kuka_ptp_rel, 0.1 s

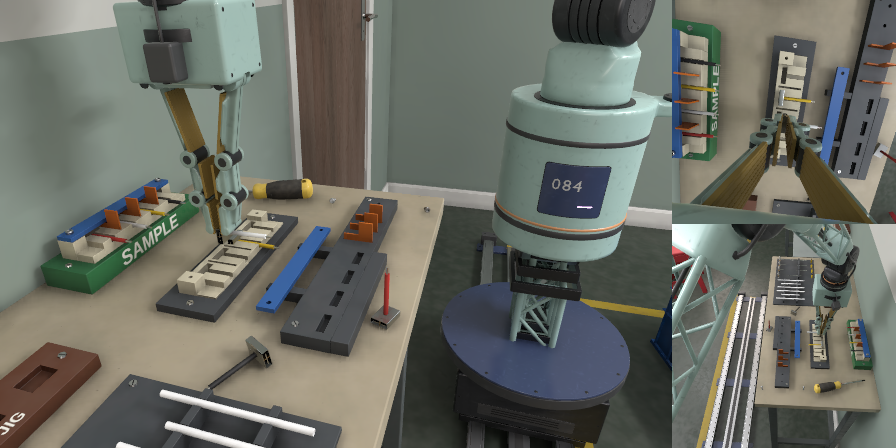R joints 37 43 91 1 47 -37, 703 -496 79, -1 2 -100, 1 100 2, 7. Torso joints 66. Base. Camera 1171 -202 336, -85 -27 -46, -29 96 -2

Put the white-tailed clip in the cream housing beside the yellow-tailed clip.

PTP_REL {A1 0.06, A2 0.46, A3 -0.14, A4 0.01, A5 -0.29, A6 -0.07}
GRIP(0.0)
